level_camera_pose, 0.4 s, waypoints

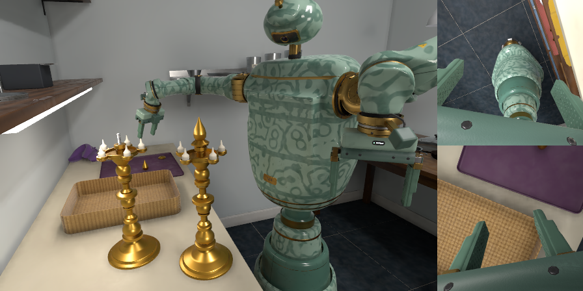R -318 271 1123, -33 91 27, 61 -1 79, 57. L 274 239 459, 0 100 1, -93 0 36, 110. Base. Camera 523, -1 28 96, 100 3 0
R421568531467591527561499579057 L569560365500600501407500536110 B500500500

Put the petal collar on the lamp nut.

R418583566462584538570499571057
